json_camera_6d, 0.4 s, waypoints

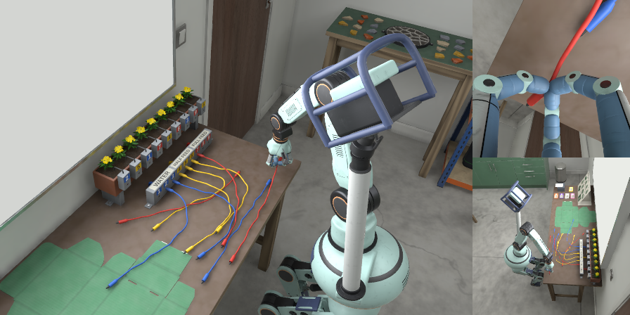R 165 25 1795, -3 65 76, -95 -26 19, 0, tips 0 -12 134, 6 3 134, -4 3 134. Base. Camera 1228, 8 -75 -65
{"arm": {"position": [0.165, 0.025, 1.795], "rotation": [-0.323, 0.711, -0.624, -0.946, -0.262, 0.191], "gripper": 0.000, "thumb": [0.000, -0.012, 0.134], "index": [0.006, 0.003, 0.134], "middle": [-0.004, 0.003, 0.134]}, "base": [0.000, 0.000, 0.000]}

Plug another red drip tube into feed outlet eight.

{"arm": {"position": [0.109, 0.001, 1.798], "rotation": [0.115, 0.776, -0.620, -0.988, 0.026, -0.151], "gripper": 0.006, "thumb": [0.000, 0.003, 0.123], "index": [-0.013, -0.007, 0.117], "middle": [0.014, -0.008, 0.116]}, "base": [0.000, 0.000, 0.000]}
